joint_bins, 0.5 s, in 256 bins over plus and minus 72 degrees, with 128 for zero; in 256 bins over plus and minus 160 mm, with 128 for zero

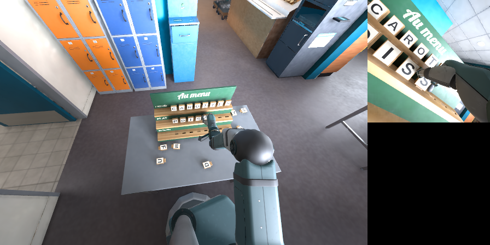R joints -69 59 103 -60 1, 291 637 111, 22 62 -75, 29 70 66, 0, tips 54 64 106, 20 42 64, 4 49 119. Torso joints 710. Base. Head 70 58. Camera -36 239 828, 18 50 -84, 94 -34 0

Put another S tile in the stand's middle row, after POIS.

128 129 128 127 128 0 131 123 130 128 128 128 128 129 129 128 128 128 128 128 128
